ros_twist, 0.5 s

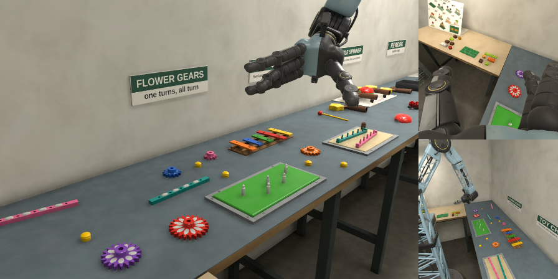R 441 -370 331, 84 35 -42, 42 -90 8, 152, tips 0 -93 176, 30 122 160, 0 90 178, -30 122 160. Base. Camera 1063 39 478, -62 -71 -33, -75 66 0

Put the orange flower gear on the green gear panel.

twist: {linear: {x: -0.001, y: 0.000, z: -0.001}, angular: {x: 0.00, y: 0.00, z: 0.00}}
gripper: {position: 0.152}
thumb: {thumb_x: 0.000, thumb_y: 0.000, thumb_z: 0.000}
index: {index_x: 0.000, index_y: 0.000, index_z: 0.000}
middle: {middle_x: 0.000, middle_y: 0.000, middle_z: 0.000}
ring: {ring_x: 0.000, ring_y: 0.000, ring_z: 0.000}
cmd_vel: {linear: {x: 0.130, y: -0.016}, angular: {z: -0.510}}
